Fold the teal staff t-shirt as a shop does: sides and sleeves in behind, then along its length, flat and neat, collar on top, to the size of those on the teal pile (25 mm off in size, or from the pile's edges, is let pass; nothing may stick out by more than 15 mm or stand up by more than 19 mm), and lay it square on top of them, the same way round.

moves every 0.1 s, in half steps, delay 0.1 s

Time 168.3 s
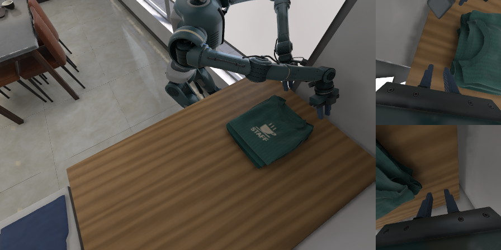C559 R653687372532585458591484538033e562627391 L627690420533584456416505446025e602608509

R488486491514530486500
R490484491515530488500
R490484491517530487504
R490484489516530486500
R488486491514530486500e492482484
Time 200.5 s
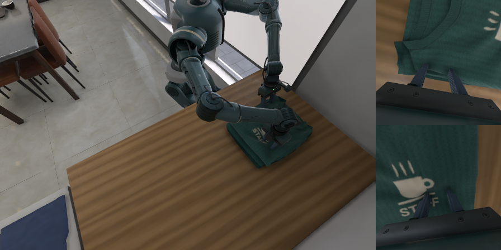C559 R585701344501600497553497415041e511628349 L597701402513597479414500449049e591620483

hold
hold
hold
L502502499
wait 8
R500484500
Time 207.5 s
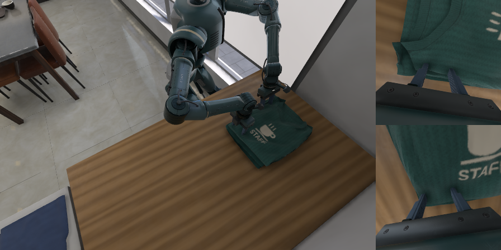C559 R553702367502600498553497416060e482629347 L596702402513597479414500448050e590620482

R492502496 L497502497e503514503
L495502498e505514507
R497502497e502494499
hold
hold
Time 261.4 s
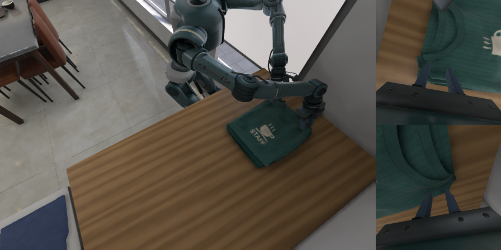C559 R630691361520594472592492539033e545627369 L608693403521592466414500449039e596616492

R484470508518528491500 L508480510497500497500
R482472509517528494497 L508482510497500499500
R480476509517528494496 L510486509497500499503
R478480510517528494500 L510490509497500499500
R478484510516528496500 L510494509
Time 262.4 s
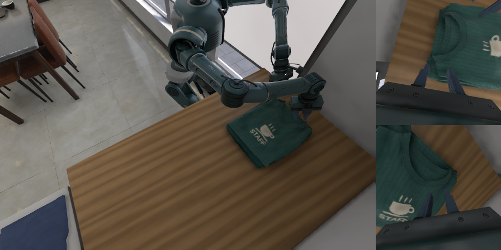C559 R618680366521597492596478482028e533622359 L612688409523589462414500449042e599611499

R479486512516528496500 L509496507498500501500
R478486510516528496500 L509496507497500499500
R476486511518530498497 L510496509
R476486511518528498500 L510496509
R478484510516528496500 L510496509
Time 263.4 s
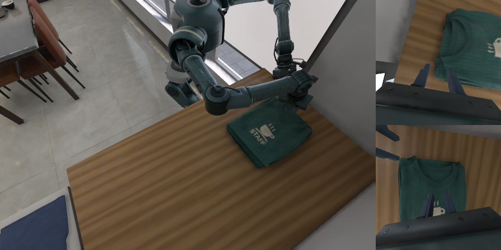C559 R606671372528596509570486430023e518622352 L617686413524588460414500449042e601610505

hold
L502500499500500500500
hold
hold
hold
R489506498495486504504 L502504499503500501500
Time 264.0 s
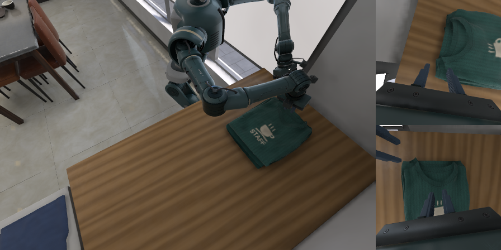C559 R605671373529595511567488427020e515622351 L618685414525588460414500449042e601609505

R475514496489470506507 L503506497506500504500
R471518496487466505500 L502506495506500504500
R471516498489466504504 L502506495506500504497
R471516498489464506500 L502504495508500504500
R471516498488464507503 L505504496508500504496
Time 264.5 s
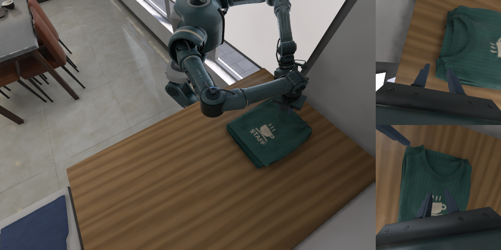C559 R600674372523597509582485445031e513623350 L618687413522590463414500449042e601611503

R471516498488466507500 L505506496506500504500
R471516498488466507503e486496497 L502506495506500504500
R473516495489466504500e486496497 L504506494506500504500
R473516497489466504503 L504506494506500504497
R473516501491466505500 L505506496508500504500
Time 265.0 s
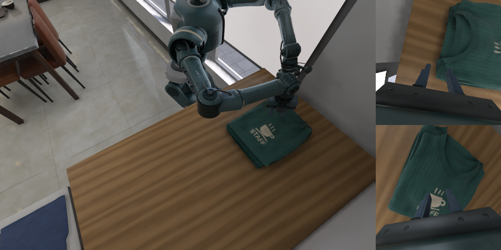C559 R592678371516599504596485477037e510623349 L620688411518593469414500449038e600614499

R472518504494464507503 L505506496508500504500
R471520502494464507500 L505506496508500504500
R473520501494464507500 L502508495506500504500
R473518501494464507500 L504508494506500504500
R472518504495466508505 L505506496506500504497
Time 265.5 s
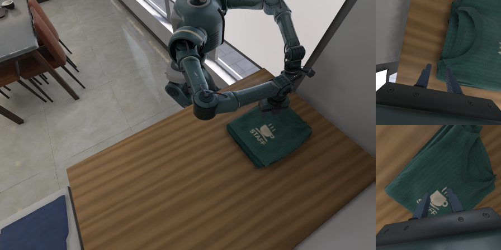C559 R584683371510600501599490511043e507624348 L621690410515596475414500449035e598618495

R472518504494466507500 L503506497508500504497
R474518503494464507503 L504508494508500504500
R473518501494464507500 L502508495506500504500
R474522503494466507500 L503508497505500502500
R484534502497480503500 L501518497
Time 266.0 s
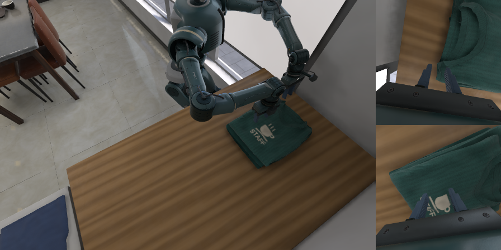C559 R577688372504600498590498543051e504626348 L622692409511598481414500449032e596621489

R494544500e504508501 L502528499
R500544500500500500500e507506502 L502530499
R500536500 L500530500500500500500
R500528500 L500526500
R500524500 L500522500
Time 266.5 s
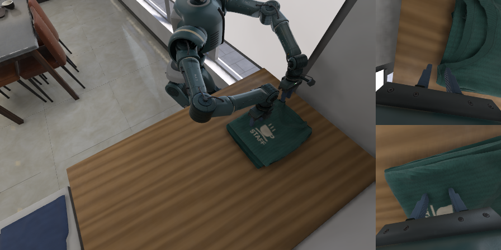C559 R575698372502600496586500551051e505628348 L622698409510598483414500449032e594626487

R500518500 L500516500
R500512500 L500510500
hold
L500502500
hold
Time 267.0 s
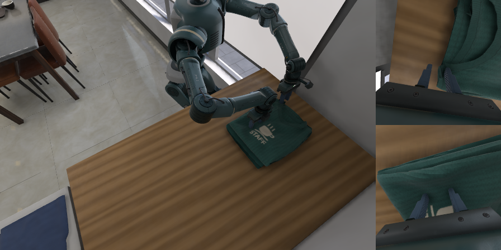C559 R575702372503600496586500551050e505629348 L622702409510598483414500449032e594628487

hold
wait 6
R500482500501500502500 L499500498500500500496
R498464501 L497500497501500502492
R496456508 L494500496
R493458515 L495500498500500500495
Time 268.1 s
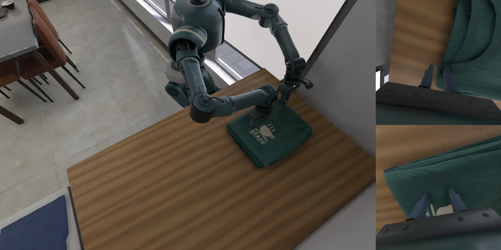C559 R574697373502600497586500551051e505628348 L622702408510598483414499449024e594628486

R491468522 L495500498
R487478528 L497500497500500500496
R483488536 L497500497
R483496540500500500504 L495502498500500500496
R485508540 L495500498
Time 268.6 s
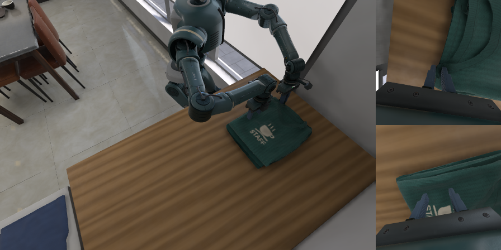C559 R571691380502600496586500551051e504626348 L620702408510598483414500449011e593628486

R487516535 L497500497500500500497
R492522520 L497500497
R496528508 L495500498500500500495
R500532500 L495500498
R500532500
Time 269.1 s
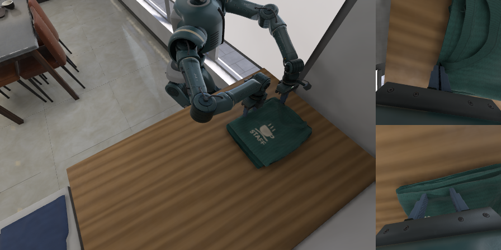C559 R569696386502600496586500551055e505628348 L619702407510598483414500449002e593628485

R500528500e507502502 L497500499
R500522500
R500516500
R500512500
R500508500
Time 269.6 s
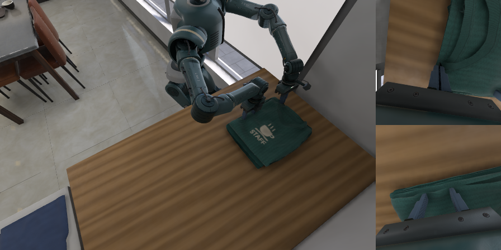C559 R569702386502600496586500551054e506629348 L619702407510598483414500449002e593628485

hold
hold
hold
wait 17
R499482498
R497464497501502502500
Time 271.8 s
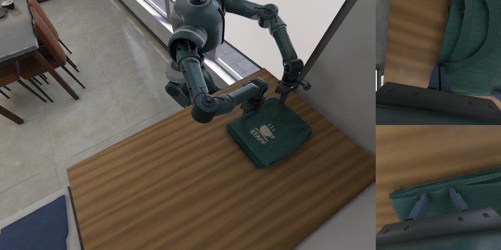C559 R569702386502600496586500551054e507629348 L619702407510598483414500449002e593628485

R495460493500512500500 L500500500500498500500
R493466492502522499500
R490472489502530499500
R488474485500534500500
R488480485499534498500
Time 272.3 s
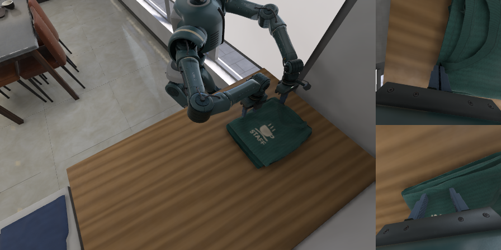C559 R567693384501600497594500535055e503627348 L619702407510598483414500448002e593628485

R488488485501534497500
R488494485502534499500
R487496483500536500500
R487500483500534500500 L500502500502500495500
R486500484502534499500 L499502498502498489500
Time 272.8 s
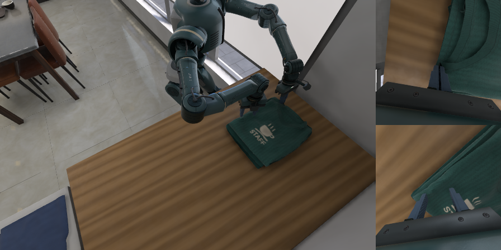C559 R564690380502600497600498503055e497627347 L619702407510598483415500448002e593628485

R486500486502536499500 L499502498503498486500
R488500485500536500500 L500502500504498488500
R490502484500534500500 L499502498506498487500
R487502483502534499500 L499502498506496487500
R487500483501534497500 L500500500504496488500
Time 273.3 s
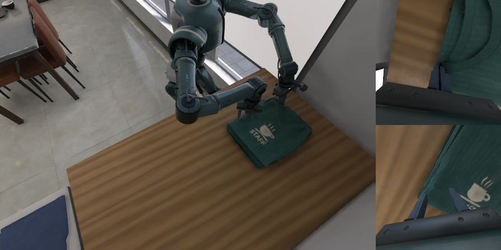C559 R560690376501600497596498471055e492627347 L619703406523597488416513447002e591626483

R488498485499534498500 L498500501504496488500
R488500485500534500500 L500502500504498488500e493502494
R487500483502534499500e483498500 L499502498504498488500
R487500483502534499500e481494501 L499502498504496488500e491508493
R488500485500534500500 L499500498504496488500
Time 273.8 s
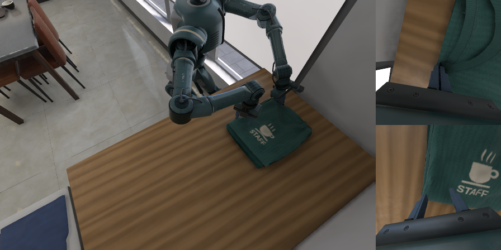C559 R557690371502600498581498442055e486627347 L619702406534594492420524445002e589625480

R488504485500536500500 L500504500506496487500e492512490
R488508485500536500500 L499502498506496487500
R487512488500534500500 L497502499504496488500
R488514490500532500500e492504501 L500502500504496488500e490508491
R492520495499520498500 L500502500504498488500
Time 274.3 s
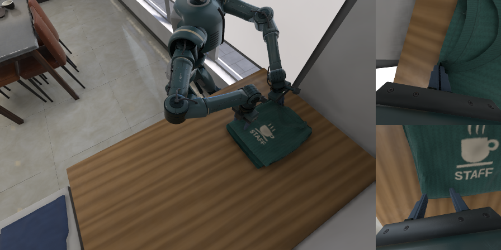C559 R553692367501600498558498418055e482627347 L619703406545589497426535443002e586627477

R497528497 L499504498504498488500e490518491
R499532498 L499502498504496488500e491522493
R500534500 L499502498504496488500e492528496
R501528502
R501522502 L500502500501498497500
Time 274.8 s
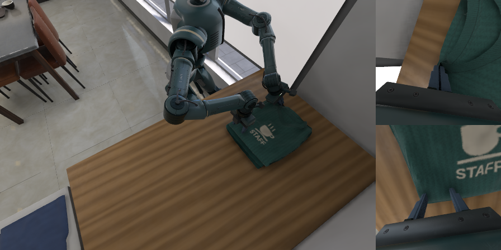C559 R553700367502600497553497415055e481628347 L618703406554584502432545443002e584632475

R500516500
R500512500
L500502500
hold
R497504499
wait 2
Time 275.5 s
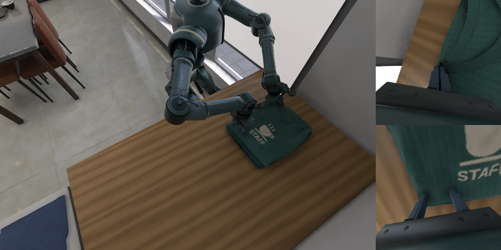C559 R553703367502600497553497415055e482629347 L618703406554584502432546442002e583633475

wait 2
R500486500503500501500 L503498501500502500510
R500468500 L505496502499504503512
R501460497 L506496504498502505500
R504460494502498499494 L503496503498502505500
R509462488503496497495 L503498501497502503500
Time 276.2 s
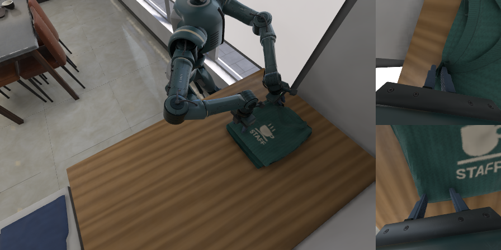C559 R553697367502600498553498415055e481628347 L619703406553585501430544443014e585632476

R513464484502496495492 L500498500
R513466483502496495500 L496490499496502506500
R513466483502496495493 L493482498493502509500
R515466482504496492500 L491478499491504510500
R516470479504496492496 L492476501491504510503
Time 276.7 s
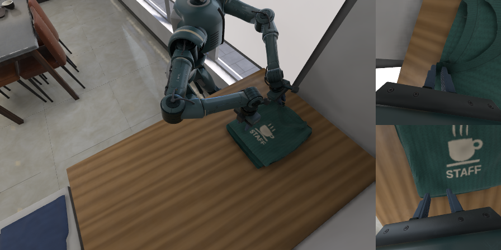C559 R556688363506600501556498417039e479627348 L618700406549587497427538443014e588629480

R519474476504494492500 L494472502490504508503
R522476473503494490496 L497470503488504509505
R522478473503494490500 L501468508486506509500
R522478473503496490497 L503468514483508511510
R523478475503496490500 L504468518479508512500
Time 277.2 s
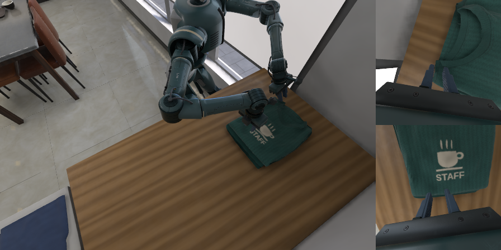C559 R561680356514599505560496420031e478626348 L617693407541590485422526443022e595624488

R522478473503494490496 L505470519479508512512
R522478473503494490500 L503478520479510512500
R522478473503496490496 L502484518478510510506
R522478473503496490500 L501490515482508509500
R520480473504496492500 L502494510489506506500
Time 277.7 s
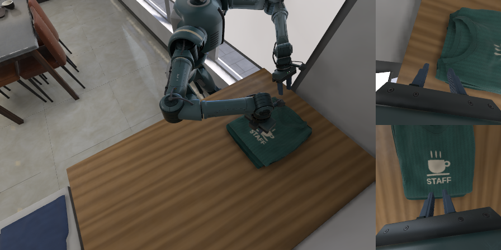C559 R567674349522597509563493423020e480626348 L618686412529589464416506447046e604622505

R513488483502496495500 L499498504495504504500
hold
hold
L500500500
R502502499500504500503
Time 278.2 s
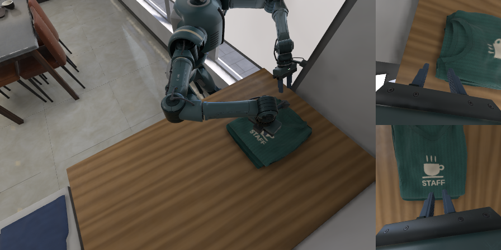C559 R570671346526596511565491424020e481625347 L618685414525588459414501449046e605623510

R507506495501514504500
R512510491502526506506
R515512488503534508500
R517512487503534508503
R517512487503534508500e523494500
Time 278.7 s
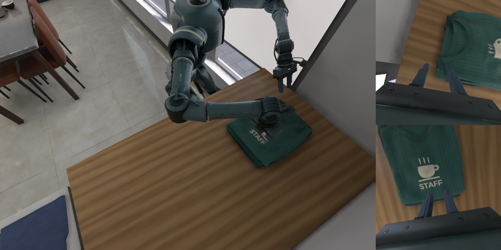C559 R572673344524597508551495414026e484625347 L618685414525588459414501449046e605623510

R514512486502534506500e519492499
R515510488502534506500
R515512488503534508505
R517512487505534507500
R515512488505534507503
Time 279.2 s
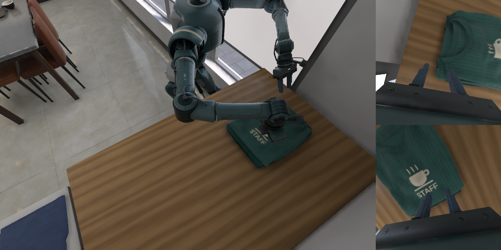C559 R577677340519598504519500402034e491624347 L618685414525588459414501449046e605623510

R516512490503534508500
R516512490502532506503
R515512488502534506500
R515512488502534506503
R516514490502534506500
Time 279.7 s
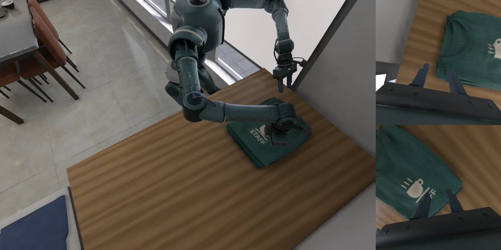C559 R581680337514599502486504401043e498624347 L618685414525588459414501449046e605623510

R516516490499534504500
R517516489499534504500
R517516489499534504505
R517516489499534504500
R517516489499534504503
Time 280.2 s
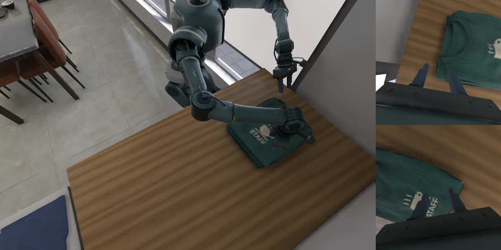C559 R585684335509600499456503410048e505625348 L618685414525588459414501449046e605623510

R516516490499534503500e528496507
R516516490499534503500
R517514489499534503500
R518516491501534504505
R518518491501534504500
